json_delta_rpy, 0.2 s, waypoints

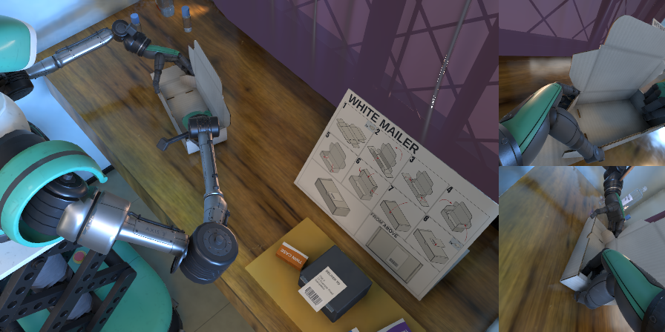R 471 -94 23, 11 -4 -99, 38 93 0, 9, tips 8 24 125, 18 50 122, 6 48 67, -10 43 53, -22 42 51. L 565 90 39, -29 -75 -59, -94 35 2, 96, tips 20 19 119, 22 -105 124, 5 -104 126, -13 -99 122, -28 -99 105. Base. Camera -26 -786 1185, 39 39 -84, 70 -71 0

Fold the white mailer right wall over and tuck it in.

{"right": {"position": {"x": 1.0, "y": -5.7, "z": 3.7}, "rotation": {"roll": 0.0, "pitch": -2.8, "yaw": 0.0}, "grip": 0.17, "thumb": {"thumb_x": 4.0, "thumb_y": -3.0, "thumb_z": 0.0}, "index": {"index_x": -2.0, "index_y": 14.0, "index_z": 3.0}, "middle": {"middle_x": 0.0, "middle_y": -3.0, "middle_z": 3.0}, "ring": {"ring_x": 0.0, "ring_y": -1.0, "ring_z": 4.0}, "little": {"little_x": 0.0, "little_y": -2.0, "little_z": 3.0}}, "left": {"position": {"x": 0.4, "y": 3.1, "z": -2.6}, "rotation": {"roll": 0.3, "pitch": 0.4, "yaw": -0.2}, "grip": 0.96, "thumb": {"thumb_x": -4.8, "thumb_y": -9.1, "thumb_z": 2.0}, "index": {"index_x": -1.6, "index_y": 15.5, "index_z": 3.7}, "middle": {"middle_x": -0.3, "middle_y": 6.3, "middle_z": 0.8}, "ring": {"ring_x": -0.1, "ring_y": 0.2, "ring_z": 0.0}, "little": {"little_x": 0.0, "little_y": -0.1, "little_z": 0.0}}, "base": {"forward": 0.0, "left": 0.1, "turn_left": 0.0}}
